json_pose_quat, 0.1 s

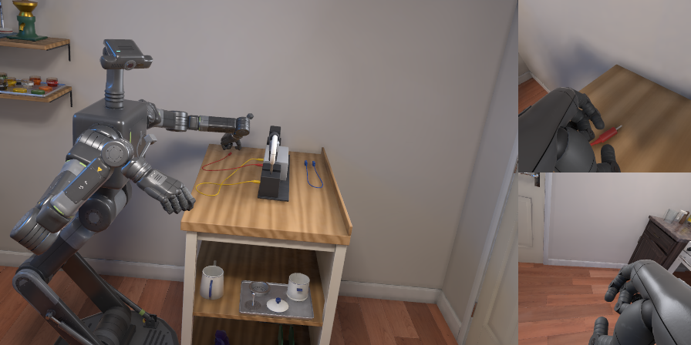R 341 -450 243, 33 26 -91, 88 -42 20, 11, tips 18 28 106, 18 66 108, 6 43 75, -10 40 66, -21 39 60. L 344 742 40, 21 46 -87, 91 -41 0, 11, tips 17 -28 106, 17 -65 108, 7 -43 74, -10 -40 66, -22 -39 60. Base. Camera 586 -1615 812, -4 94 -35, 99 8 9
{"right": {"position": [0.341, -0.450, 0.243], "rotation": [0.017, -0.815, -0.537, -0.216], "gripper": 0.011, "thumb": [0.018, 0.028, 0.106], "index": [0.018, 0.066, 0.108], "middle": [0.006, 0.043, 0.075], "ring": [-0.010, 0.040, 0.066], "little": [-0.021, 0.039, 0.060]}, "left": {"position": [0.344, 0.742, 0.040], "rotation": [0.140, -0.811, -0.525, -0.218], "gripper": 0.011, "thumb": [0.017, -0.028, 0.106], "index": [0.017, -0.065, 0.108], "middle": [0.007, -0.043, 0.074], "ring": [-0.010, -0.040, 0.066], "little": [-0.022, -0.039, 0.060]}, "base": [0.000, 0.000, 0.000]}

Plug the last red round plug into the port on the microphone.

{"right": {"middle": [0.006, 0.044, 0.075], "ring": [-0.010, 0.040, 0.065]}, "left": {"position": [0.334, 0.749, 0.025], "gripper": 0.012, "index": [0.017, -0.066, 0.108], "middle": [0.007, -0.044, 0.074], "little": [-0.021, -0.040, 0.060]}}
